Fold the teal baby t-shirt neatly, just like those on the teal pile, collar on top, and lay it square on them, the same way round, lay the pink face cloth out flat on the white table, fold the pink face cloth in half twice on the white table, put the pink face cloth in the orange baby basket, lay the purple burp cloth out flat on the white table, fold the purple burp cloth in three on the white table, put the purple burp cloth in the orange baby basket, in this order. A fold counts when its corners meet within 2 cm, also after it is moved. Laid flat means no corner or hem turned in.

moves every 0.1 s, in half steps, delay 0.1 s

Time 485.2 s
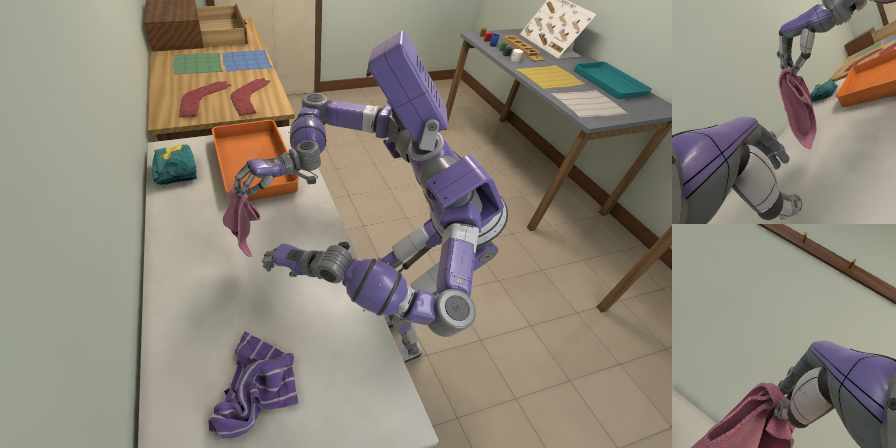C546 R449693464436570467438428468004t512537624i521556627m502557627r486550623e497680564 L481719419473594522584534459043t515482624i521424625m504424625r487423622e582697372

R498544506e503522502 L494510513497504498500
R497544505e503520502 L494508513497504498500
R497542505e503520502 L494508513496504499500
R496540507e505524503 L493510515496504499500
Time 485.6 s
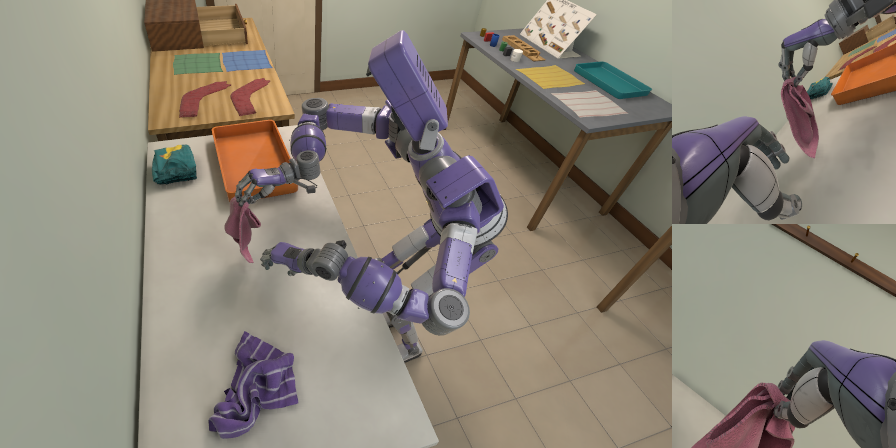C546 R449702465436570468438428468004t512537624i521556627m502557627r486550623e497685564 L479721422475594521584532456043t515482624i521424625m504424625r487423622e579698373

R493540510498502499500e506522506 L491512518494506498500
R487536516e507516512 L489514521494506498500
R482538520e509516515 L488518523492506497500
R478534524e510514518 L488518526492508497500
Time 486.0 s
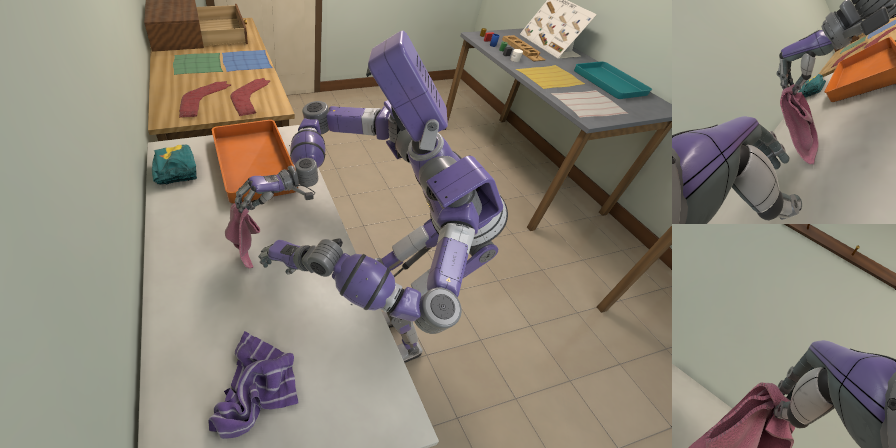C546 R447710467436570468437428469004t512537624i521556627m502557627r486550623e499689566 L477724426476596518582529452043t515482624i521424625m504424625r487423622e575700375

R476534525e510512518 L488516526492508497500
R476532525 L490518527494506498500
R476528525 L491516525497504498500
R476526525 L493518526498504496500
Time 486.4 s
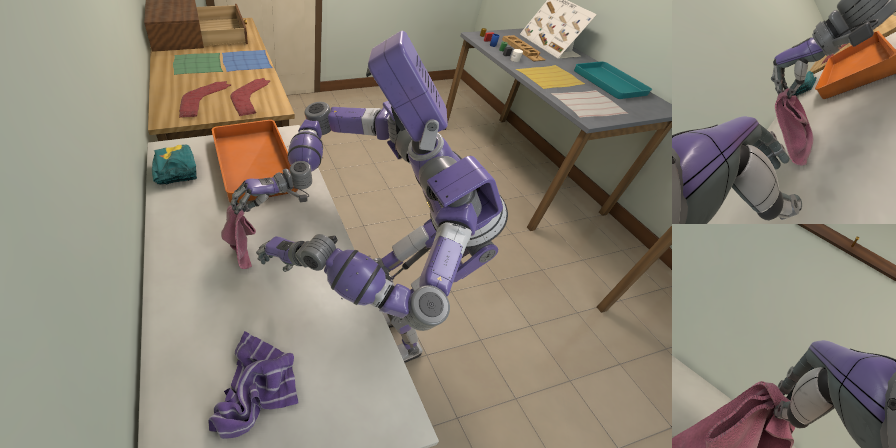C546 R442717472436570468437428469004t512537624i521556627m502557627r486550623e501692569 L475728431479597514580526446043t515482624i521424625m504424625r487423622e570701377

R475524527 L492516523498504496500
R476524525 L493514522498504496500
R479518522499500502500 L494512520498502496500
R484512518 L496510514
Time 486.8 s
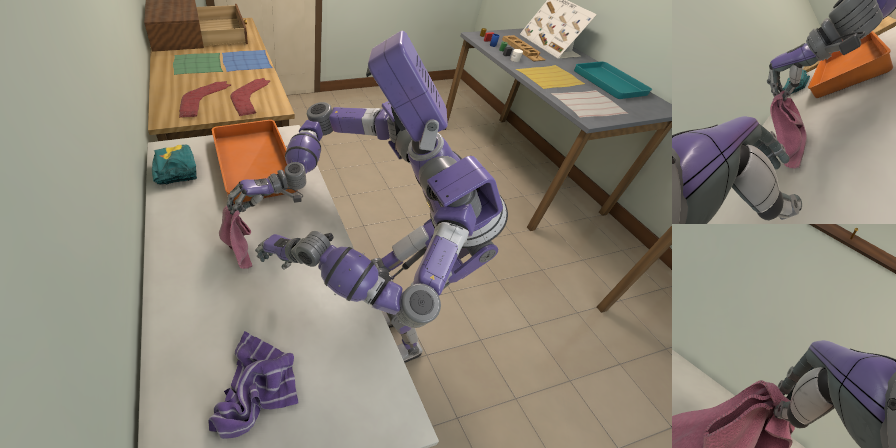C546 R437722477436570468437428469004t512537624i521556627m502557627r486550623e503694573 L474731436482597513580522444043t515482624i521424625m504424625r487423622e565703380

R489510514 L496508509498500499500
L498504506
hold
hold
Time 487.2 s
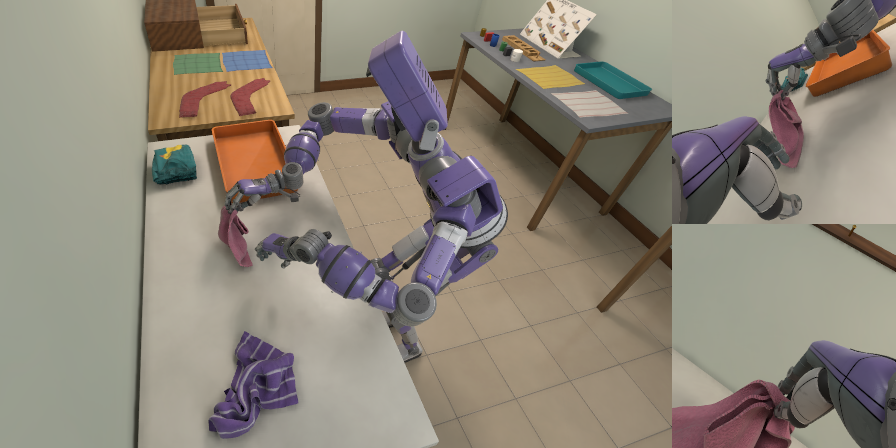C546 R435724480436569468438428469004t512537624i521556627m502557627r486550623e504695574 L473732438483598512580521444043t515482624i521424625m504424625r487423622e563704381

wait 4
L494500501
L488500504
L481502511499498497500
L474504514498496496500
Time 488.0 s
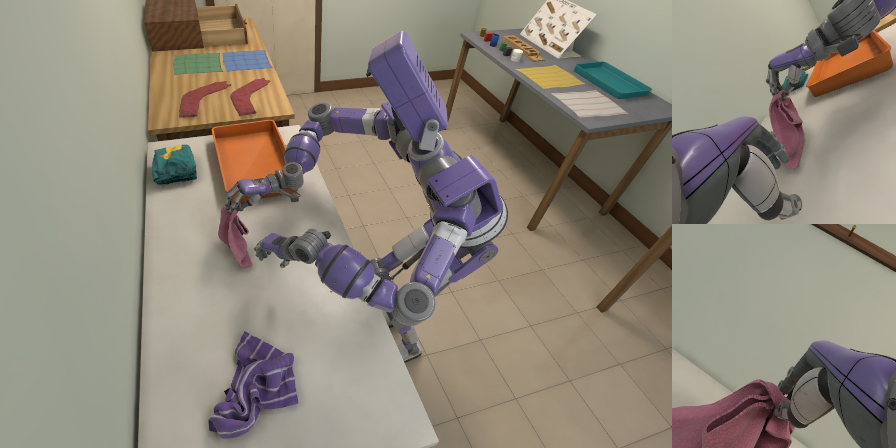C546 R435724480436569468438428469004t512537624i521556627m502557627r486550623e504695574 L472732438483598512580521444043t515482624i521424625m504424625r487423622e562704382

L470506516497494498500
L467506517498494499500
L467508517499494497500
L469510515498494496500
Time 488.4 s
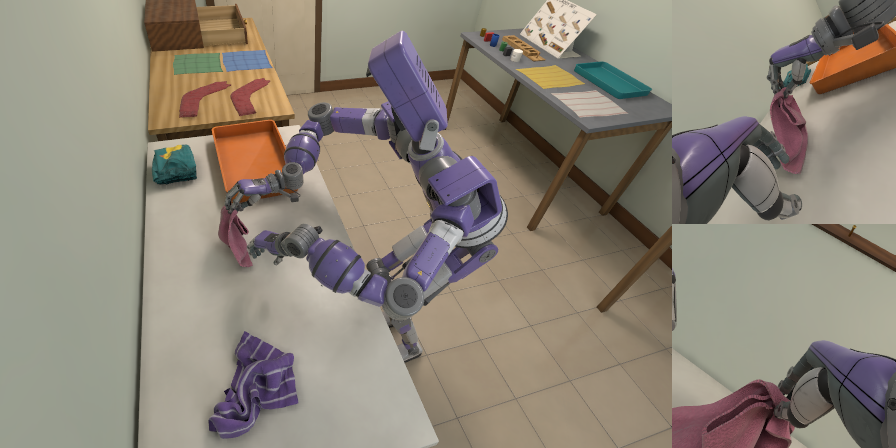C546 R435724480436569468438428469004t512537624i521556627m502557627r486550623e504695574 L466733441484598510582519446043t515482624i521424625m504424625r487423622e556704386

L470514516497494498500
L471514515498496499500
L472514513499496497500
L474514514498496496500
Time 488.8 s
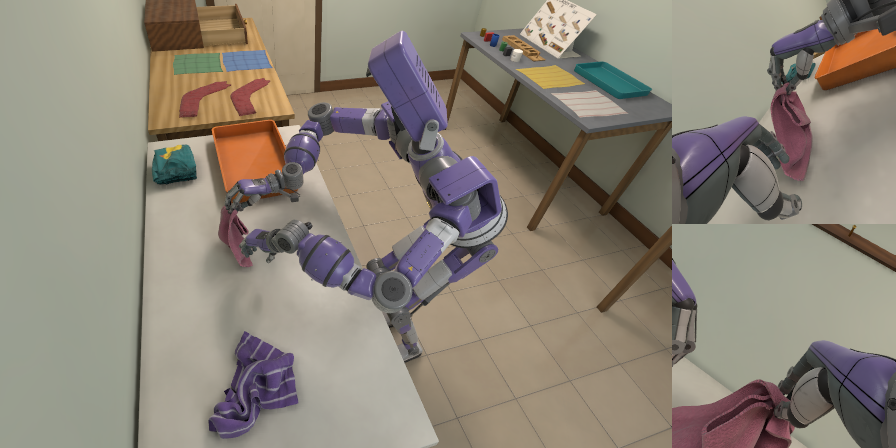C546 R435724480436569468438428469004t512537624i521556627m502557627r486550623e504695574 L460736444486599508584516449043t515482624i521424625m504424625r487423622e550705391

L477516514497496498500
L479518510498496499500
L479520510498498499500
L482520510498498496500
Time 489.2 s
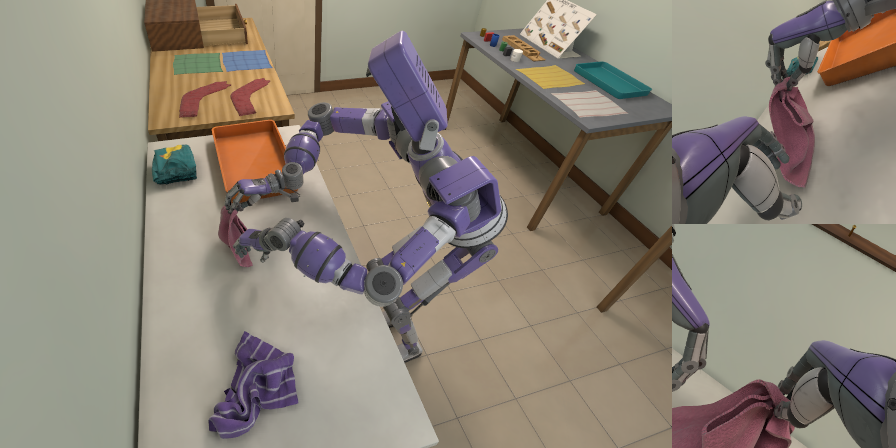C546 R435724480436569468438428469004t512537624i521556627m502557627r486550623e504695574 L455739447488599507586514451043t515482624i521424625m504424625r487423622e546705396

L483520511e485496516
L485520509499498497500
L486520507498498499500
L487522506497500498500
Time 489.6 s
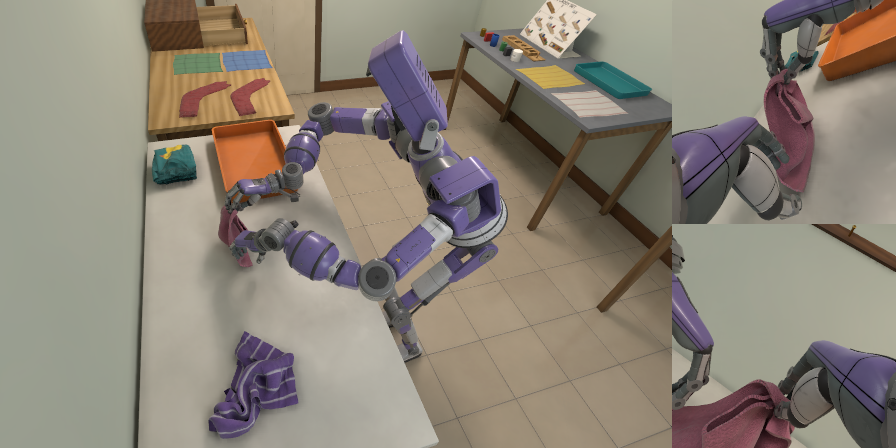C546 R435724480436569468438428469004t512537624i521556627m502557627r486550623e504695574 L451744449491599506587511452043t515482624i521424625m504424625r487423622e542705400

L490526505
L490528505499500497500
L492528505499500497500
L495526504
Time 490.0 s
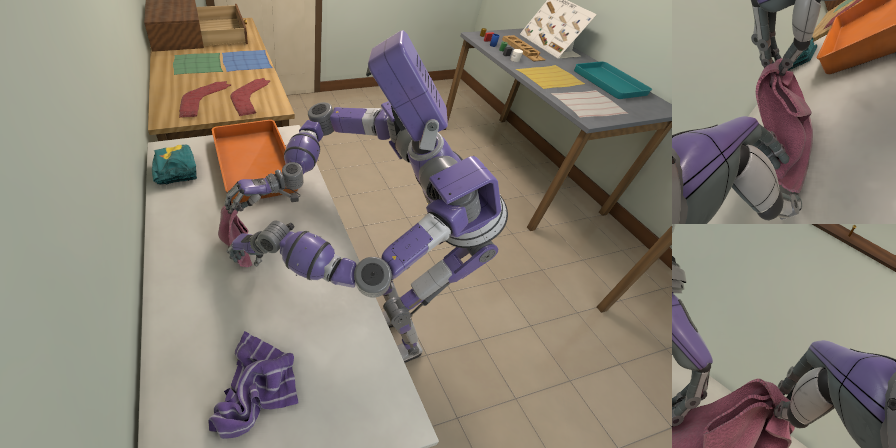C546 R435724480436569468438428469004t512537624i521556627m502557627r486550623e504695574 L449749450492600504587509452043t515482624i521424625m504424625r487423622e540706403

L496522502498500499500
L497516501
hold
hold
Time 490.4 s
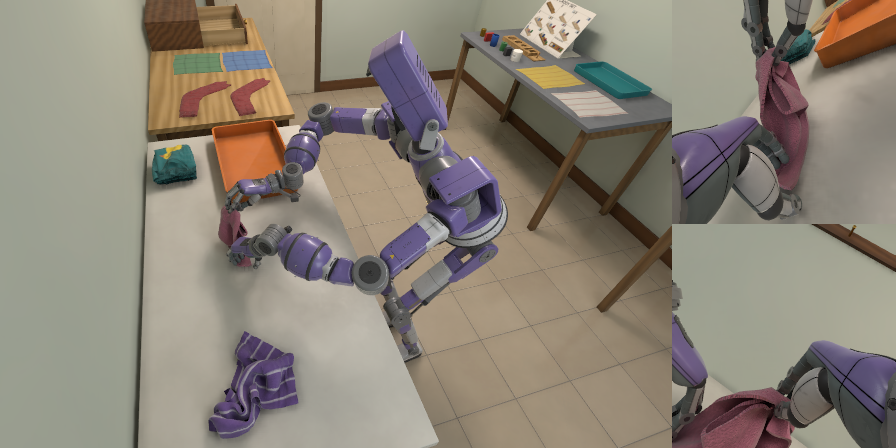C546 R435724480436569468438428469004t512537624i521556627m502557627r486550623e504695574 L448753450493600504587508452043t515482624i521424625m504424625r487423622e539708406

L500504500
Lm499500500
hold
L501504498499500497500i500499500
hold
Li500498501
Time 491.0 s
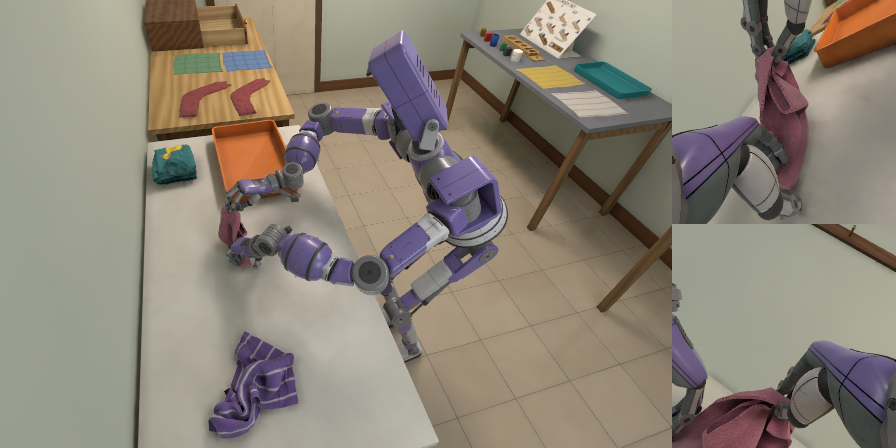C546 R435724480436569468438428469004t512537624i521556627m502557627r486550623e504695574 L448753451494600504587508452043t515482624i521424625m504424625r487423622e539708406

hold
L500506500
hold
Li500498500
L501504498
Lm501500500
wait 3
Lt500495500i500505500m500505500r500505500
hold
Li500505500m500505500r500505500
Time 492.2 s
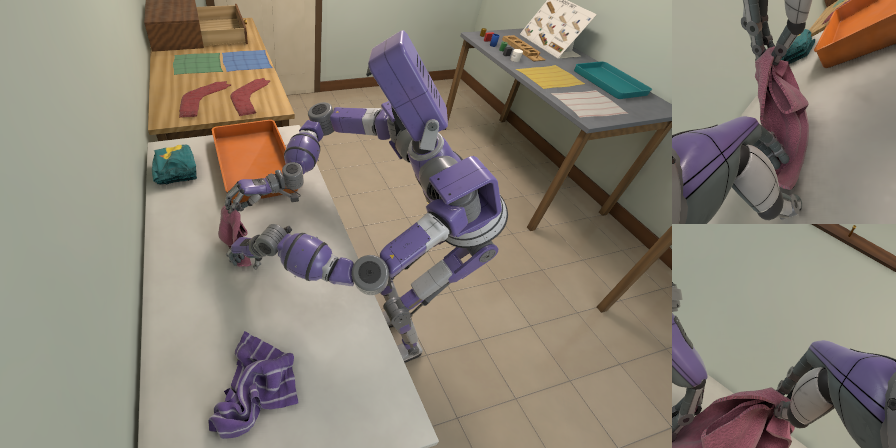C546 R435724480436569468438428469004t512537624i521556627m502557627r486550623e504695574 L448753451494600504587508452042t515482624i521425626m504424625r487424622e539708406

Lt500497501i500506500m500505500r500505500
Li500506500m500505500r500505500
L501506498t500497500i500506500m500505500r500505500
Lt500494500i500507500m500505500r500505500
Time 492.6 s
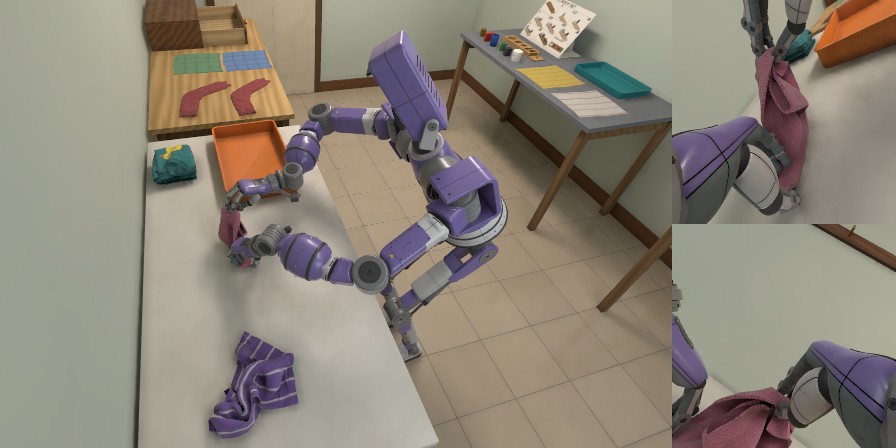C546 R435724480436569468438428469004t512537624i521556627m502557627r486550623e504695574 L448753451494600504587507452031t515477625i521430626m504430625r487431622e539708406

Li500506500m499505500r500505500
Lt499495500i500507500m499506500r500505500
L501506498t499495500i500507500m500506500r500506500
Lt500495500i500507500m500506500r500506500
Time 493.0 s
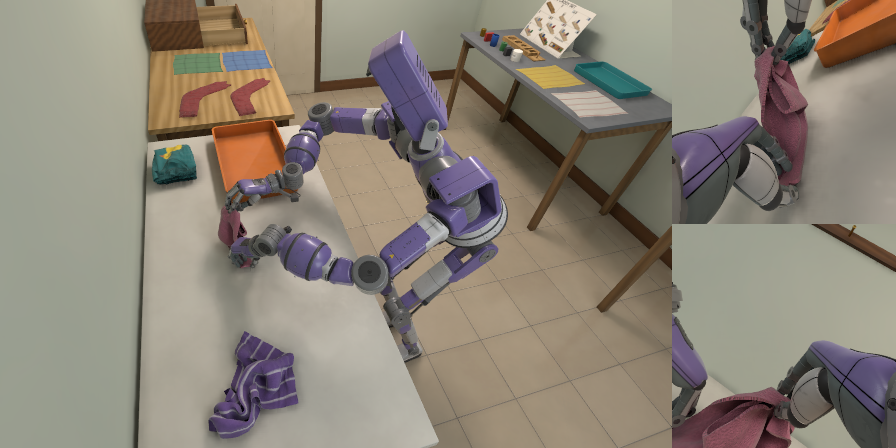C546 R435724480436569468438428469004t512537624i521556627m502557627r486550623e504695574 L448753451494600504587507452020t515471625i521438626m504435626r487436622e539708406

Lt500495500i500507500m500506500r500506500
Lt500494500i500507500m500506500r500506500
Lt500494500i500507499m500506500r500506500
Lt500494499i500507498m500506499r500506499
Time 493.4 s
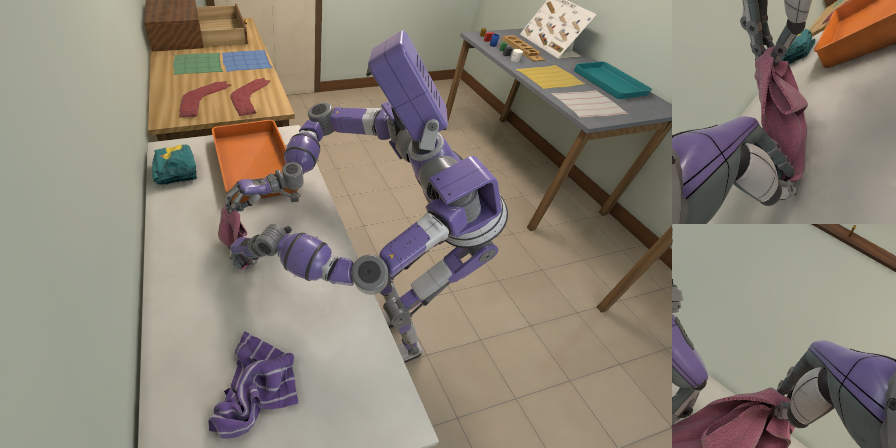C546 R435724480436569468438428469004t512537624i521556627m502557627r486550623e504695574 L448753451493600504587508452007t515465625i521446626m504440626r487443622e539708406

Lt500493499m500501499r500507499
Lt500492499r500506499
Lt501486495i499509497m500504498
Lt503474488i498516493m500509497
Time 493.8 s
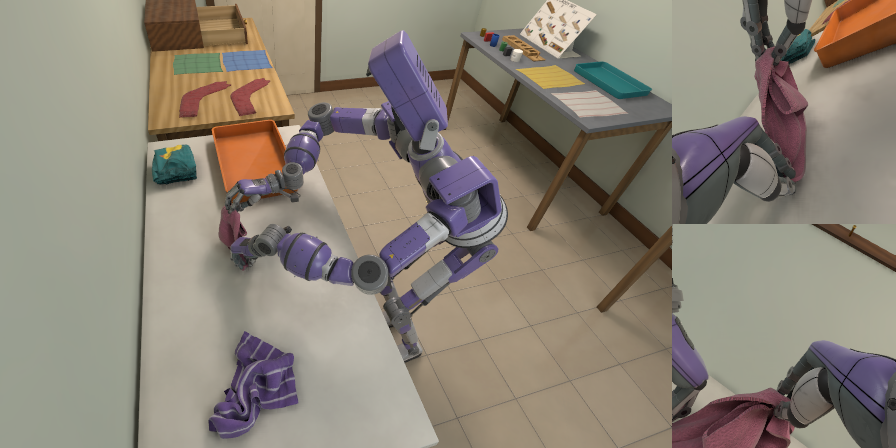C546 R435724480436569468438428469004t512537624i521556627m502557627r486550623e504695574 L448753451493600504587508452002t515463625i522448626m504443625r487450622e539708406

Lt505465481i497523489m501512495
Lm501509496
Lt507469484
Lt507471485
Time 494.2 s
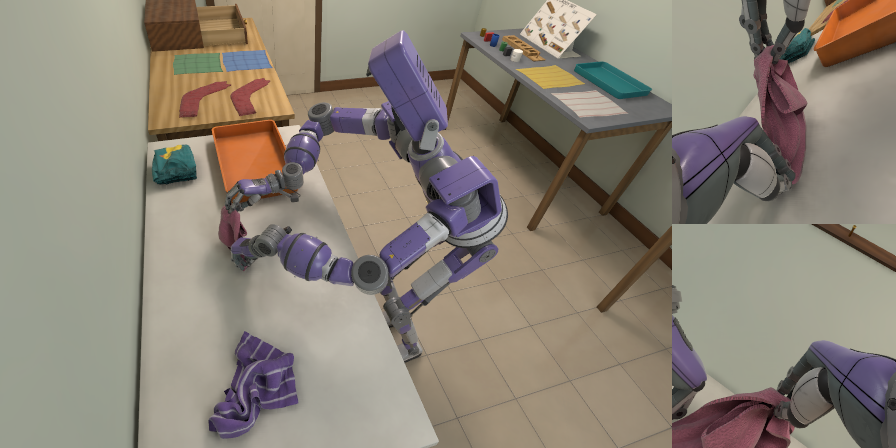C546 R435724480436569468438428469004t512537624i521556627m502557627r486550623e504695574 L448754451494600504587507452000t512457623i521452625m504448623r487452621e539708406

L500504500
Lm500506497
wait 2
L500496500i498518491
L500492500
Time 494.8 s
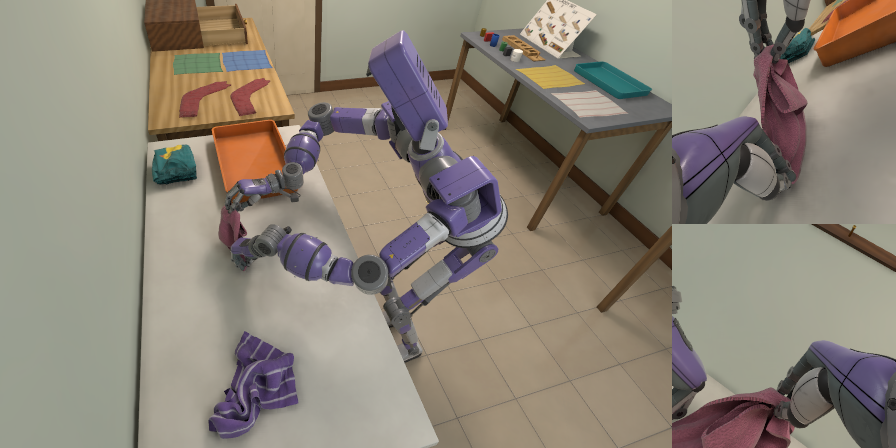C546 R435724480436569468438428469004t512537624i521556627m502557627r486550623e504695574 L448754451494600504587507452000t512456623i521453625m504448623r487452621e539708406

L500488500500498500500
L500484500t507471485m501507497
L499478502501500503500
L497476501501500503500
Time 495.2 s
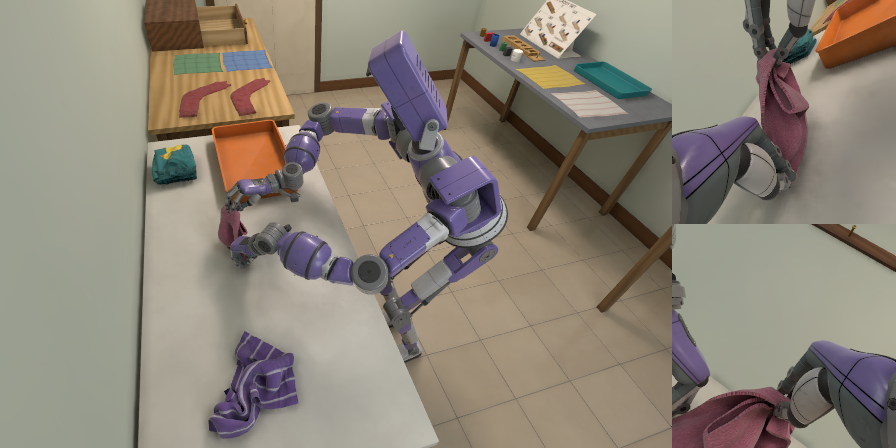C546 R435724480436569468438428469004t512537624i521556627m502557627r486550623e504695574 L448751451494600503588507452000t512456623i521453625m504448623r487453621e539707406

L498474499
L501474498502500501500t507471485i497519490m500508497
L503474499503500502500
L503474499502500504500
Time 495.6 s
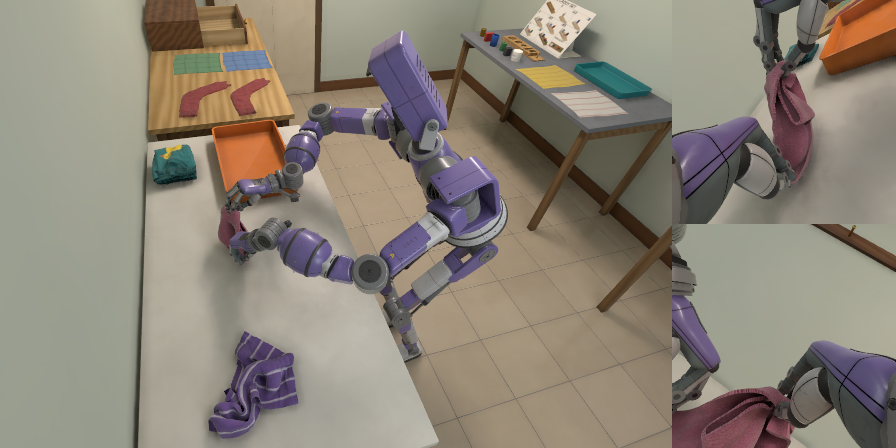C546 R435724480436569468438428469004t512537624i521556627m502557627r486550623e504695574 L448746451492600504587509452000t511452622i521454624m504448624r487453621e539706405

L503474499502500504500m501509496
L504476498
L502478497501500503500t506483492i498508496m502507497r500497500
L502480497502500504500
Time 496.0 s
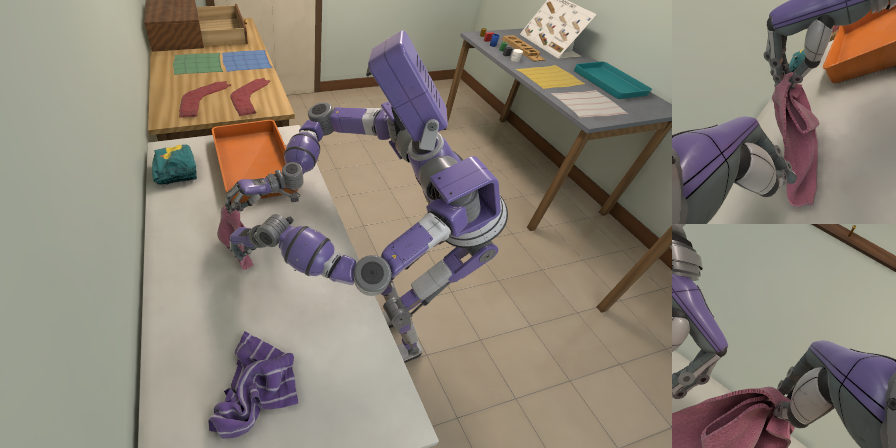C546 R435724480436569468438428469004t512537624i521556627m502557627r486550623e504695574 L448741450490599506587511453000t512450621i521456623m503447625r487453621e540704403

L504486498t507476486i498513492m502510495
L503490499502500501500
Lt506483491i501509496m500508496
Lt504492495i501503499m499506497
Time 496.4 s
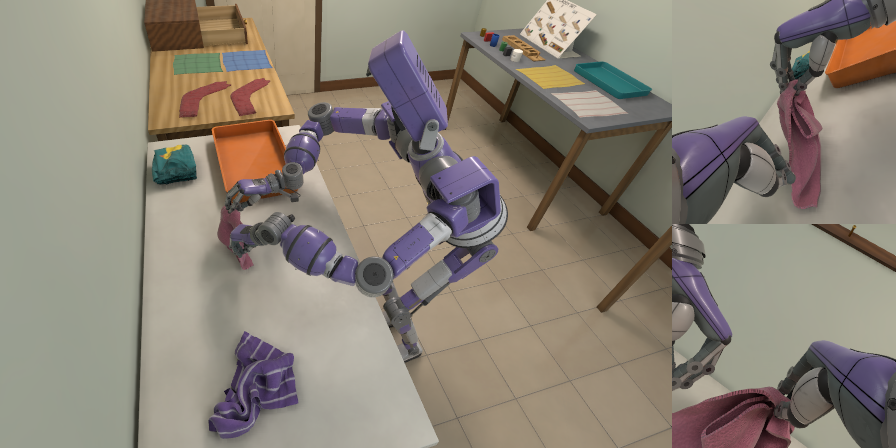C546 R435724480436569468438428469004t512537624i521556627m502557627r486550623e504695574 L449738450488599507587514453000t512450621i521456623m505445626r487450621e540704401

Lt501500500i500497502m499503499
Lt500506502i499494503m500501500
L501500498i500495502r500499501
R500494500 L503498495503498499500t500513503i502490503m499493501r500491502
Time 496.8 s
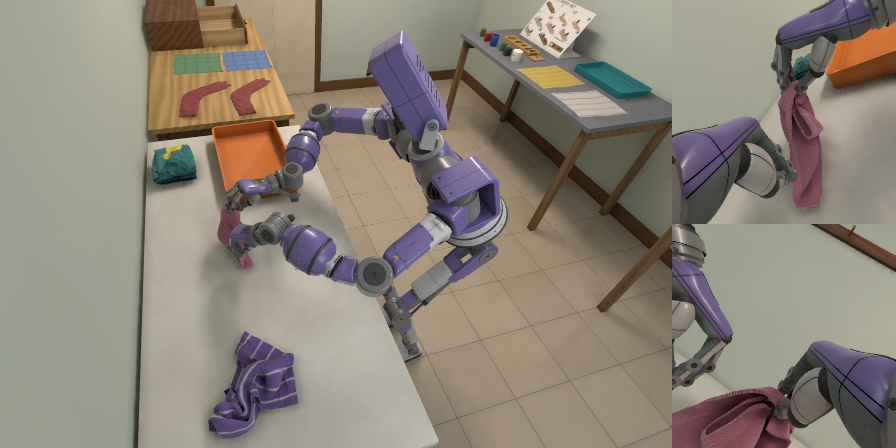C546 R435724480436569468438428469004t512537624i521556627m502557627r486550623e504695574 L449737450488599507587514453000t512451621i523453624m503446626r487450621e540704401

R500488500501500498500 L506496487507496497500t500529503i503473505m499480502r499478502
R501478498 L510494478510492495500t500535502i501463502m499469501r499467500
R502472497501500498500 L513492473512490493500t501530500i501473500m501479499r501475499
R504464498502500497500 L517488466515488491500i499484497m501487498
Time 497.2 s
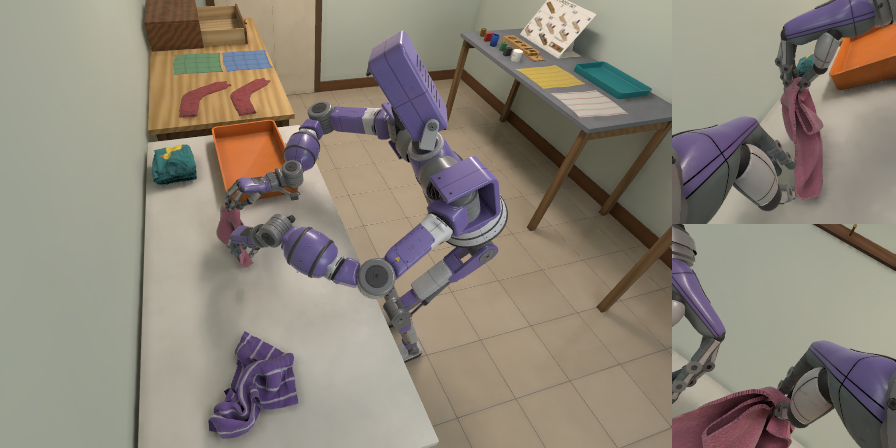C546 R435721480436570468437429469004t512537624i521556627m502557627r486550623e503693574 L450737448489599510589514456032t512476624i525430629m502427628r486429623e542704399

R504460498502500497500 L518486462518488490500i497494498r501495499
R505458496502500497500 L518484462521486490500t501502500
R503458495502500497500e494466498 L516486465521486490500e524496475
R503454495503500495500 L516484465523486491500i499500499m501500499
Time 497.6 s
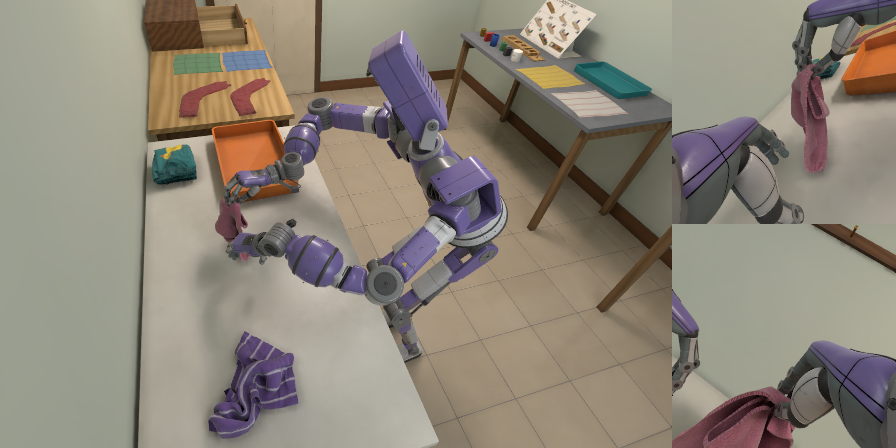C546 R436714479438572469436431468004t512537624i521556627m502557627r486550623e503689574 L454734441494597522593513466063t513492624i523414626m503414626r487414622e546704395

R506456494503500495500 L515484469522488493500t501500500
R507456493503500495500 L514484475522488493500i499500499
R506456494503500495500 L513484480522486493500t501500501
R506454494503500495500 L511482486522488493500
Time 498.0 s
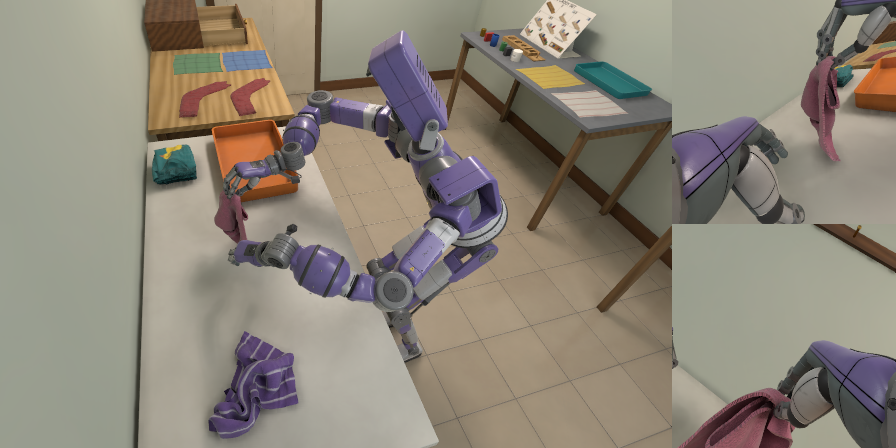C546 R437705478440575471433434466004t512537624i521555627m502557627r486550623e501682574 L457731435497593537597512477063t514492624i521415625m504414625r487414622e551704390

R506454494502500494500 L509482489523488494500
R507452493502500494500 L507482493523488494500
R507452493503500495500e497460493 L508482495523488494500
R507452493503500495500 L509482497522488495500
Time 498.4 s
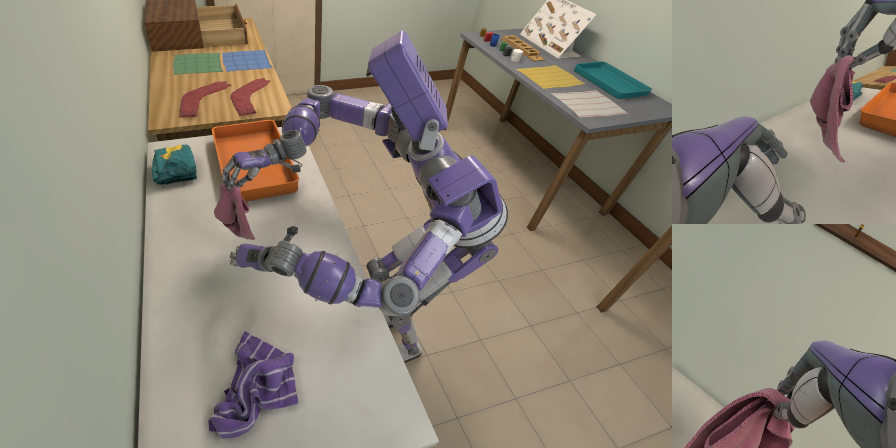C546 R439695477444578472431437465004t512537624i521555627m502557627r486550623e501676573 L459726433498586551599510488063t515492625i521414625m504414625r487414622e554705388

R507452493503502495500 L508480495524488496500
R510452492503502492500 L509480497524488496500
R510450492503500492500 L508480495525488495500
R511450490504500493500 L508480498524488496500
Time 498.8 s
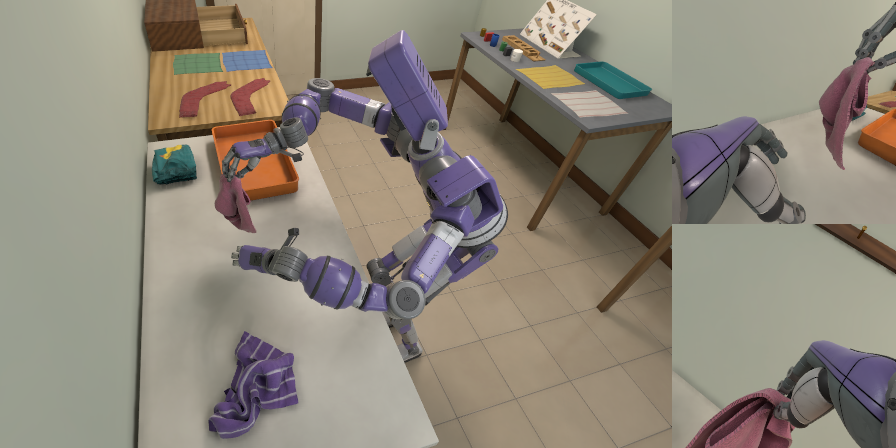C546 R440685475447581474428441464004t512537624i521555627m502557627r486550623e500669571 L461722433495576565600508498063t515492625i521414625m504414625r487414622e558707386

R510450492504500493500 L507480500524488496500
R509450489504500493500e499464483 L508478498525488497500
R509450489503500492500e503458485 L507478497525490497500
R512448489503500492500e501460479 L508476498525490497500
